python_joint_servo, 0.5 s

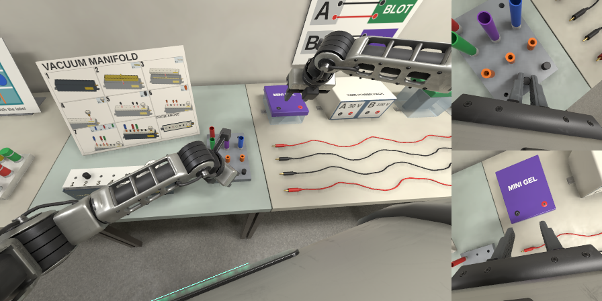R joints 73 71 -85 104 -122 66 61, 498 -388 165, 43 -16 -89, -35 -94 0, 50. L joints 42 9 -78 94 -146 67 17, 376 -118 37, 23 -43 -87, -88 -48 0, 14. Torso joints 475. Base. Head -18 54. Camera 110 -23 538, 56 -18 -81, -31 -95 0
right.servo_j([1.278, 1.238, -1.476, 1.824, -2.126, 1.159, 1.064])
right.gripper.move(0.050)
left.servo_j([0.733, 0.156, -1.354, 1.639, -2.541, 1.163, 0.305])
left.gripper.move(0.014)
torso.move(0.475)
base.move(0.000, 0.000, 0.000)
head.move(-0.314, 0.943)

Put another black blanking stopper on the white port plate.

left.servo_j([0.761, 0.163, -1.334, 1.691, -2.514, 1.217, 0.318])
left.gripper.move(0.000)
